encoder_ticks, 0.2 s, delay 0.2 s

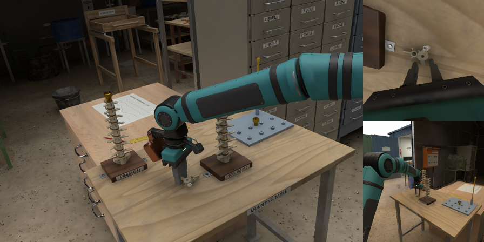R joints -11 29 81 0 70 -1, 910 166 21, 0 0 -100, -20 98 0, 29. Camera 338 740 605, 62 -66 -43, -76 -65 -10
1922,2382,2966,2047,2842,2041,29

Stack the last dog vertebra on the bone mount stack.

1922,2382,2973,2046,2831,2041,0
